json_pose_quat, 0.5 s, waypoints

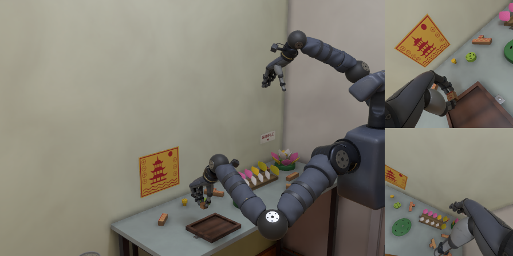R 450 141 1220, 0 0 -100, 100 0 0, 96, tips 15 -12 123, 21 106 124, 4 106 125, -13 107 122, -28 104 102. L 427 515 797, 0 0 -100, -99 -11 0, 18, tips 15 -31 124, 24 -64 125, 6 -64 125, -10 -41 56, -22 -42 51. Base. Camera -834 1361 1509, 82 -52 -26, -54 -84 -2
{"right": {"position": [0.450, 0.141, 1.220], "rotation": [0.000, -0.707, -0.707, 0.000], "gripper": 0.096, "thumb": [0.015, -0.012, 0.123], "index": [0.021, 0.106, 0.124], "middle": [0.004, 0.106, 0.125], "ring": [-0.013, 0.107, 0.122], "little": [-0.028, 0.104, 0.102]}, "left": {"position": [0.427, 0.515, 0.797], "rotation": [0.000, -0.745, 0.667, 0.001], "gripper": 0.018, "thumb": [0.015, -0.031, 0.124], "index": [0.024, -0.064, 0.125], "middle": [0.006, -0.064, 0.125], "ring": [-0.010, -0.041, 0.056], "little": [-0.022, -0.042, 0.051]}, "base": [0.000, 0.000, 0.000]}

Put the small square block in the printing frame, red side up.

{"right": {"position": [0.451, 0.141, 1.220]}, "left": {"position": [0.392, 0.477, 0.795], "rotation": [0.000, -0.382, 0.924, -0.001], "gripper": 0.003, "thumb": [0.017, -0.047, 0.119], "index": [0.023, -0.056, 0.123], "middle": [0.006, -0.056, 0.122], "ring": [-0.010, -0.042, 0.056]}}
